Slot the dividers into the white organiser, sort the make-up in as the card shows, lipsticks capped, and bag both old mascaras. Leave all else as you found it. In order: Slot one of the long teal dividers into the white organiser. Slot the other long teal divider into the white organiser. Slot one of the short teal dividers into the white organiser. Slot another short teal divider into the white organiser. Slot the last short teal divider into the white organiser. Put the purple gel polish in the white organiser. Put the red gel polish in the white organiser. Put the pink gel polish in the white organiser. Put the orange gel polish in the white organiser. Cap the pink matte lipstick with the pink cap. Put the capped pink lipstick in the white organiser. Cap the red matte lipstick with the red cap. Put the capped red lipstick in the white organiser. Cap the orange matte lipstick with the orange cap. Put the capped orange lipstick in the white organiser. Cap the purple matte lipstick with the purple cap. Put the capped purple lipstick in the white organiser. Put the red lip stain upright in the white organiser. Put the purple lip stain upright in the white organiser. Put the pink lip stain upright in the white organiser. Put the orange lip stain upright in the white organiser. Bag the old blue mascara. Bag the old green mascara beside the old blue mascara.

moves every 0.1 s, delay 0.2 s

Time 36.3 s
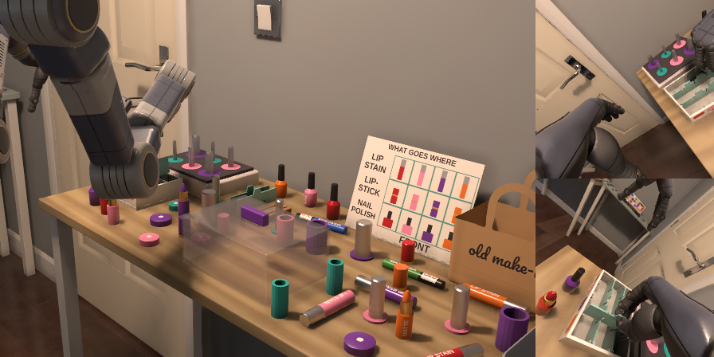C519 R432607595497599510437490577000t515539624i524552625m507553625r490543556l478542551e442580499 L374583624500600500431500428096t515512623i521394624m504394625r487393622l472396602e358587556

R501505499
R500502498500500500500
hold
hold
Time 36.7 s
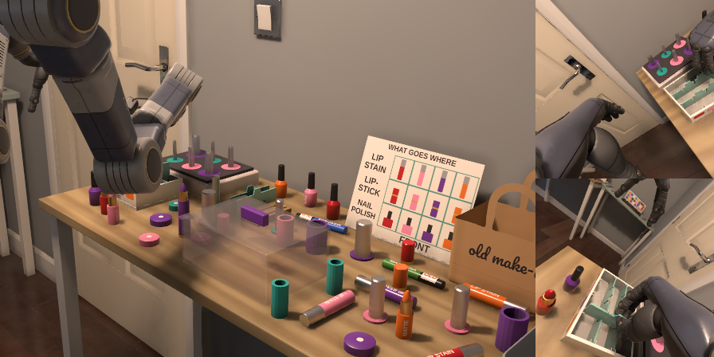C519 R432609596494600508437491577000t515539624i524552625m507553625r490543556l478542551e443580500 L374583624500600500431500428096t515512623i521394624m504394625r487393622l472396602e358587556

R500500499
R500501499
R500504499
R500509499
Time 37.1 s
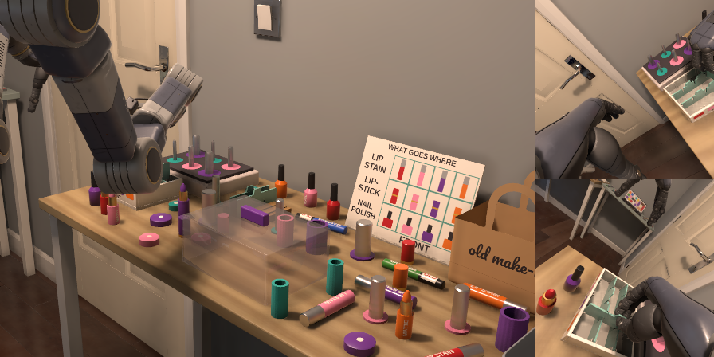C519 R432609596494600508437491577000t515539624i524552625m507553625r490543556l478542551e443579501 L374583624500600500431500428096t515512623i521394624m504394625r487393622l472396602e358587556

R500511499
R500511499
R500510498
R500507498t503512496i499494498m499494497
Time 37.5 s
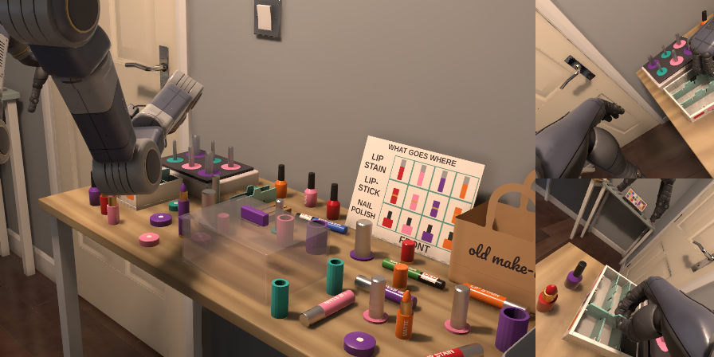C519 R432614596494600507437491577000t515539624i524551625m507553625r490543556l478542551e442580500 L374583624500600500431500428096t515512623i521394624m504394625r487393622l472396602e358587556

R500504499t501504499i500498499m500498499
Rt500499500i500501500m500501500
R500500499t500498500i500502500m500502500
Rt500497500i500503500m500503500
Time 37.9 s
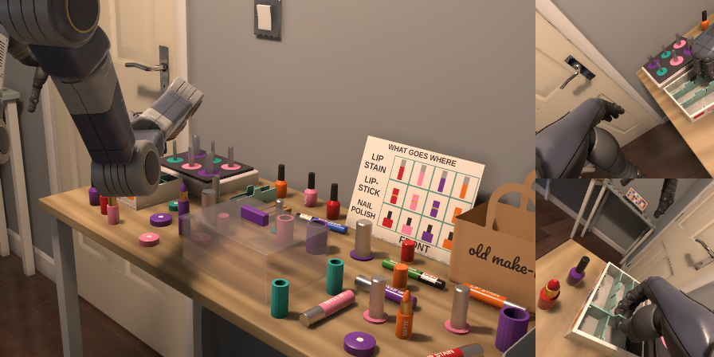C519 R432616596494600508437491577000t515538624i524552625m507554625r490543556l478542551e442580499 L374583624500600500431500428096t515512623i521394624m504394625r487393622l472396602e358587556

Rt500496500i500504500m500504500
hold
Rt500499500i500505500m500504500r500498503l501498504
R500497498t500499500r500498506l500499503
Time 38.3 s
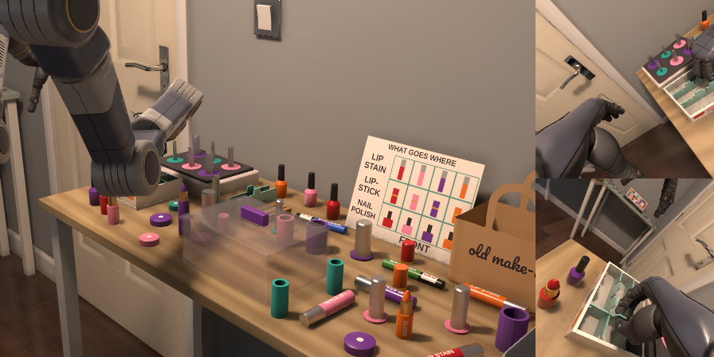C519 R432616596494600507437491577008t515534624i524556625m507558625r490543556l478542551e442580499 L374583624500600500431500428096t515512623i521394624m504394625r487393622l472396602e358587556

R501488498r500499504l501498506
R505478497m499501500r500500502
R517470495500499500500r500500502l500500503
R530467491499498499500l500500502
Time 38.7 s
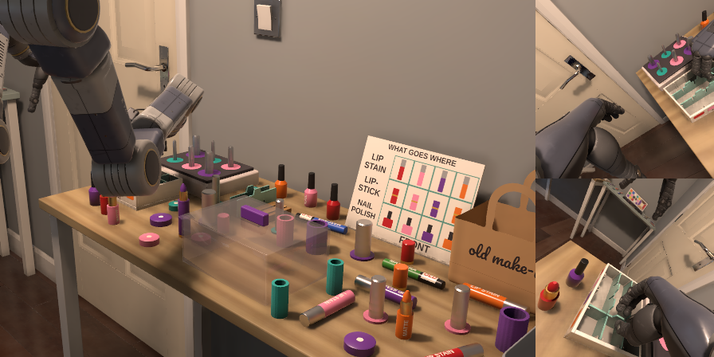C519 R433611595494600508437491577011t515534624i524560625m507560625r490541561l479540556e443580500 L374583624500600500431500428096t515512623i521394624m504394625r487393622l472396602e358587556

R542473489498498499500r500500502l500500502
R549483487498498499500r500500502l501499502
R551492486498498498500r500500502
R552497485498497498500r500500502
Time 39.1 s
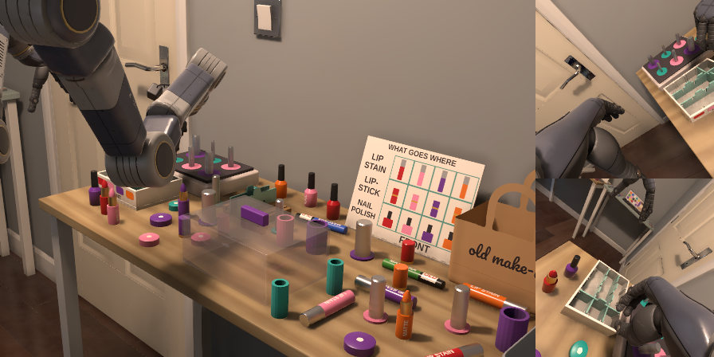C519 R450600591496600506435493575012t515534624i524560625m506561625r490541563l478539559e450576503 L374583624500600500431500428096t515512623i521394624m504394625r487393622l472396602e358587556

R552499485498497498500
R552501485498497498500r500499501
R550504486498497498500r500499501
R546506487498498499500
